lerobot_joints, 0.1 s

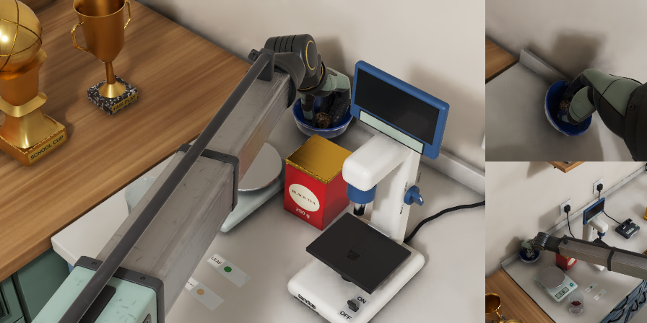R joints 23 83 217 217 -18 -49 30, 903 -385 28, 0 -1 -100, 71 -70 1, 22, tips 15 27 124, 21 63 126, 4 65 125, -12 58 122. Torso joints 608. Camera -237 -211 996, 73 -2 -69, -3 -100 0
{"j1.pos": 22.6, "j2.pos": 82.6, "j3.pos": 216.5, "j4.pos": 217.3, "j5.pos": -17.8, "j6.pos": -48.8, "j7.pos": 29.7, "grip.pos": 23, "thumb_x.pos": 15.4, "thumb_y.pos": 26.8, "thumb_z.pos": 124.3, "index_x.pos": 21.0, "index_y.pos": 63.3, "index_z.pos": 125.6, "middle_x.pos": 3.7, "middle_y.pos": 64.9, "middle_z.pos": 125.2, "ring_x.pos": -12.3, "ring_y.pos": 58.3, "ring_z.pos": 121.8, "t1.pos": 608.0}

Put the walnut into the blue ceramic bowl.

{"j1.pos": 22.6, "j2.pos": 83.0, "j3.pos": 216.1, "j4.pos": 216.9, "j5.pos": -17.6, "j6.pos": -49.2, "j7.pos": 29.5, "grip.pos": 9, "thumb_x.pos": 15.4, "thumb_y.pos": 28.2, "thumb_z.pos": 123.8, "index_x.pos": 21.0, "index_y.pos": 62.8, "index_z.pos": 125.1, "middle_x.pos": 3.7, "middle_y.pos": 64.9, "middle_z.pos": 124.7, "ring_x.pos": -12.3, "ring_y.pos": 57.8, "ring_z.pos": 121.7, "t1.pos": 608.1}
